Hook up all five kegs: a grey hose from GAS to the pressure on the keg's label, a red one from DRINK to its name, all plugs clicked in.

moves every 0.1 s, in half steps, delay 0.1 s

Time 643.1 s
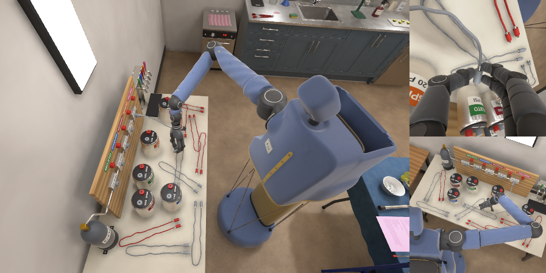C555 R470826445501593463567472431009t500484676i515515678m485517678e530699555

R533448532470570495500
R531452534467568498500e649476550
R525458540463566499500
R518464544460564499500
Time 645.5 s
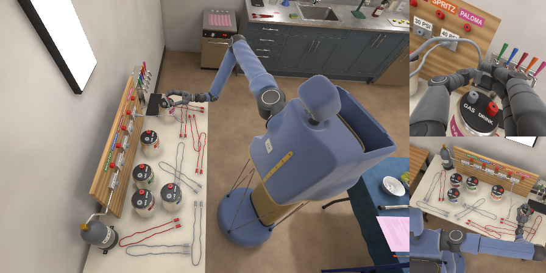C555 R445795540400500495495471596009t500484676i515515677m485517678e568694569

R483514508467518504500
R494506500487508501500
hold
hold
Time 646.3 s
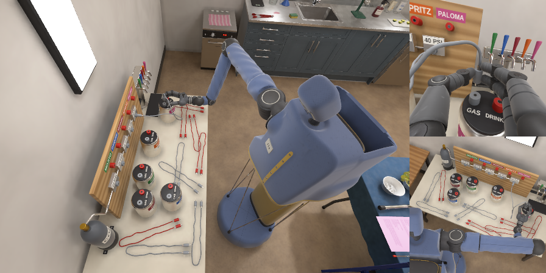C555 R442797543400497505506490599009t500484676i515515677m485517678e558699566

hold
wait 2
R511510500
R520524503499500501500
R514524503
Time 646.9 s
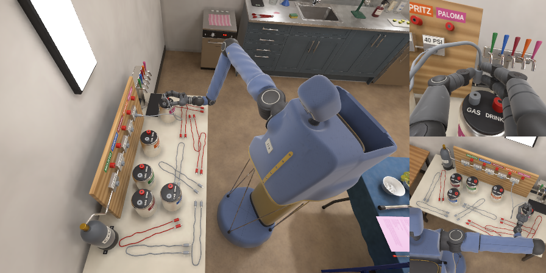C555 R442798543400498505505490599009t500484676i515515677m485517678e557699566

R501516499e475522485
R496508499e483520491
R496508499e489516494
R496506499
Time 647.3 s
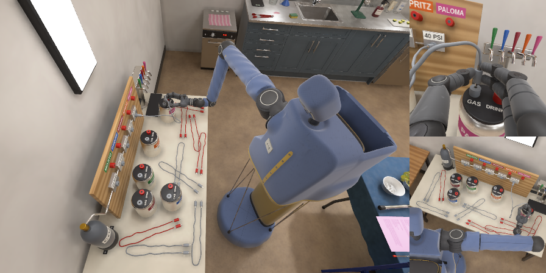C555 R443803543400497505505491599009t500484676i515515677m485517678e552702564

R496504499
R499502499
R501504499
R504504499
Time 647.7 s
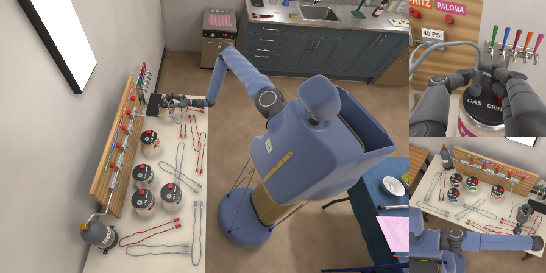C555 R442805543400497505506491599009t500484676i515515677m485517678e551704563

R504504499
hold
hold
hold
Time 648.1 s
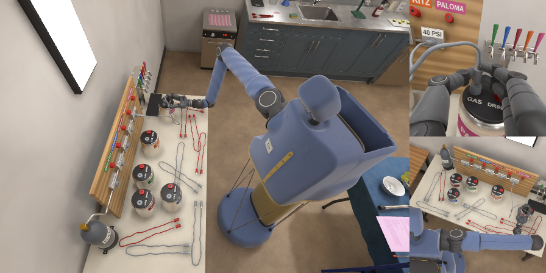C555 R442806543400497505506491599009t500484676i515515677m485517679e550705563

R503506497e500514497
R503514497e500520497
R503520497e494528494
R503522497e494528494
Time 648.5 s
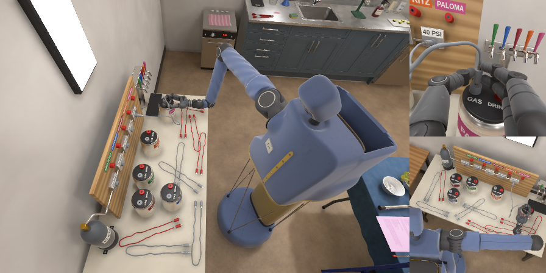C555 R442806543400496505506491599009t500484676i515515677m485517679e550706563

R503518497e496520496
hold
hold
hold
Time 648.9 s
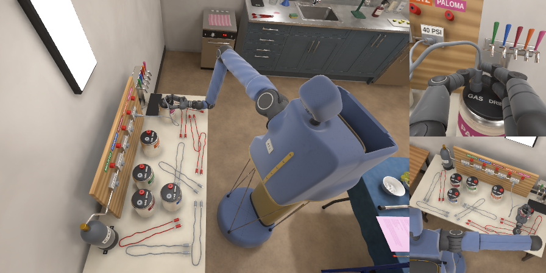C555 R442808543400496506506491599009t500485676i515515677m485517679e549709562

R504500499
R506490497
R506490497
hold
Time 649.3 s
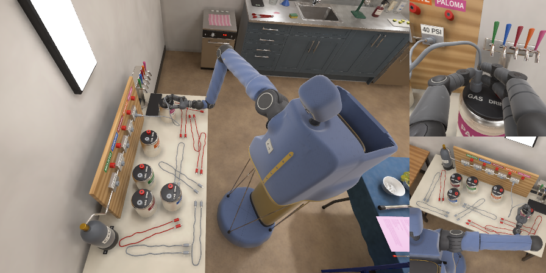C555 R442808543400496505506491599009t500485676i515515677m485517679e550708563

R506490497
hold
hold
R504492499
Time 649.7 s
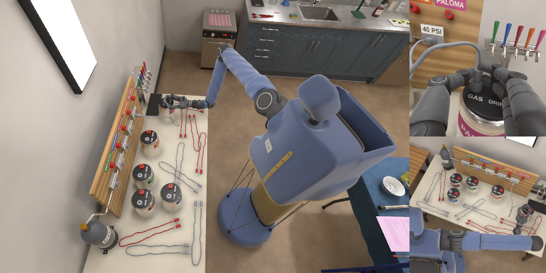C555 R442808543400497505506491599009t500485676i515515677m485517679e551707563

Rt500517492i500489495m500485493
R504494499t500502498i500500499m500497498
R506494497t500491500i500508500m500506499
R511492497t500490501i500509501m500507500
R517492497t500490501i500509501m500507500
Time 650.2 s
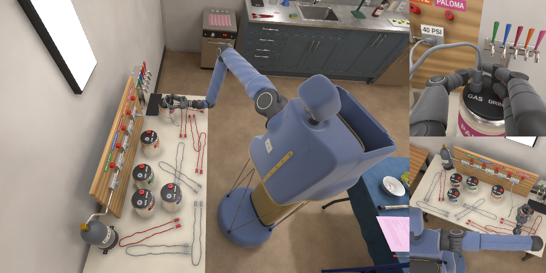C555 R442808543400497505506491599017t500480676i515519677m485520678e551707563

R514494497t500496500i500504501m500503500
R511496497e506510500
R510498499t500501500e507508502
R513498499e507508502
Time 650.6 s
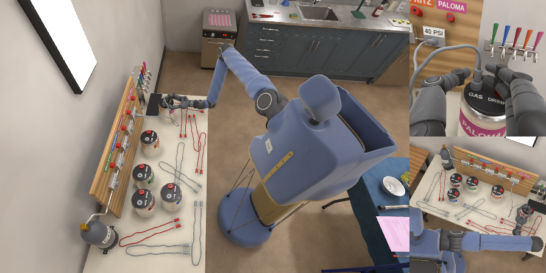C555 R445807543400497506506491599028t500474676i515525678m485524678e552706563

R511494497e507506502
R510494496e511506503
R511496497
R511496497
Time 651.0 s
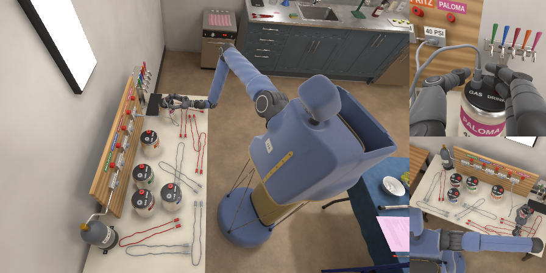C555 R447807543400497506506491599028t500474677i515525678m485524678e554706564

R511494497
Re507506502
hold
hold
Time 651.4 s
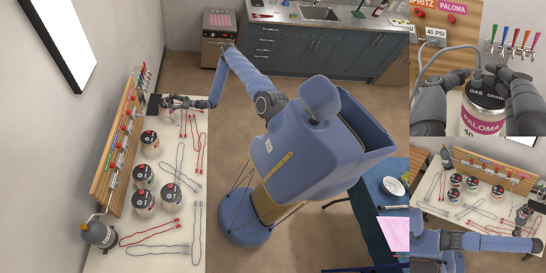C555 R448807543400497506506491599028t500474677i515525678m485524678e555706564

hold
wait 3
R503496497
hold
Re507506502
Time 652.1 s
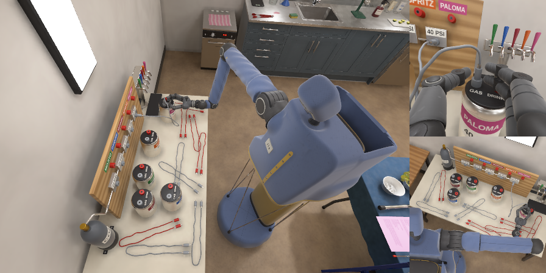C555 R448807543400497506506491599028t500474677i515525678m485524678e555707565

hold
hold
hold
R500496497501498501500e510512502
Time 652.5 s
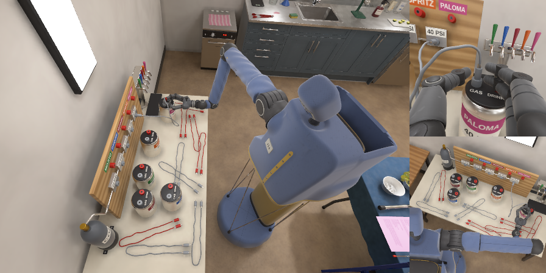C555 R448807543400497506506491599028t500474677i515525678m485524678e556707565

hold
hold
R504496499500500500500
hold
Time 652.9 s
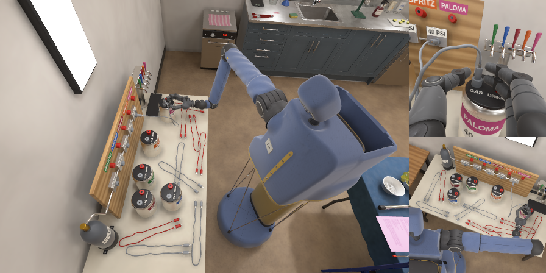C555 R448807543400497505505490599028t500474677i515525678m485524678e557707565

R503496497e510510502
Re510510502
hold
Re510510502
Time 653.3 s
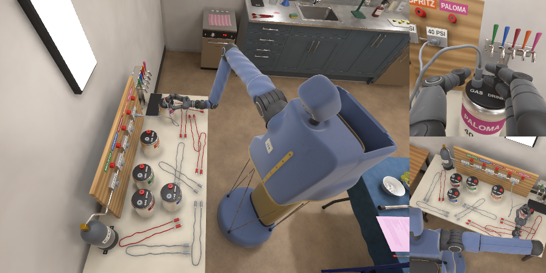C555 R448807543400497505506490599028t500474677i515525678m485524678e558707565

R500496497
R503498497
Re510510502
hold
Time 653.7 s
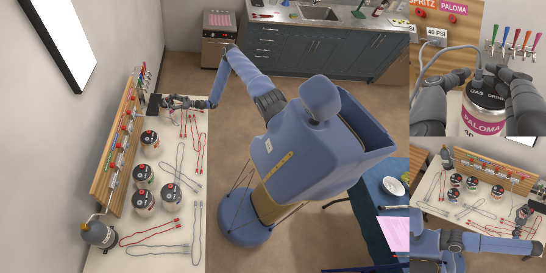C555 R448807543400497505506490599028t500474677i515525678m485524678e559708566

Re514508503
R500494497
Re517512503
hold
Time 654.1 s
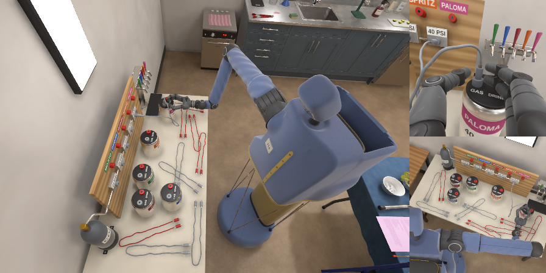C555 R448807543400497505506490599028t500474677i515525678m485524678e561708566

R504498499e517510503
Re517510503
hold
R503496497e520512503
